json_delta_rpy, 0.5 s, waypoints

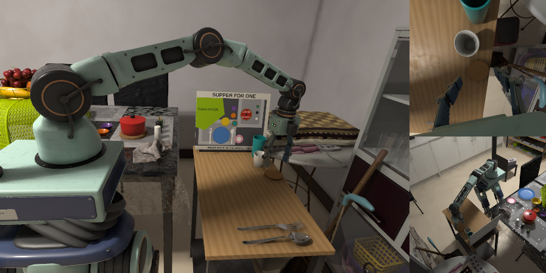R 268 -633 812, 0 1 -100, 34 -94 -1, 90. Base. Camera -494 -247 1248, 91 -12 -41, -10 -99 6

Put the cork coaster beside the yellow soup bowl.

{"arm": {"position": {"x": -2.7, "y": -1.2, "z": -49.8}, "grip": 0.66}, "base": {"forward": 0.1, "left": 0.0, "turn_left": 0.0}}
